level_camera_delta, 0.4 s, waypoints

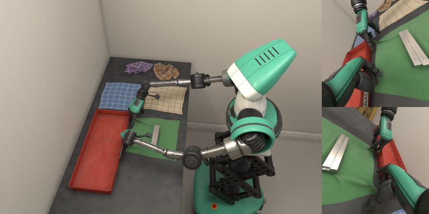R -150 1343 1142, -5 100 0, -53 -3 -85, 68, tips 15 -10 124, 15 104 124, 6 42 77, -10 41 63, -21 40 56. L -176 1346 951, -5 100 0, 22 1 -98, 0, tips 11 -43 120, 27 -55 127, 4 -55 124, -10 -42 60, -21 -40 55. Base. Camera 2229, 0 74 68, 100 0 0

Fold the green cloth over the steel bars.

R500500500500500500504t500498499i500501500m500501498r500499502l500500503 L500500500500500500510t502516505i498481503m501510488r500500501l500500500 B500500500
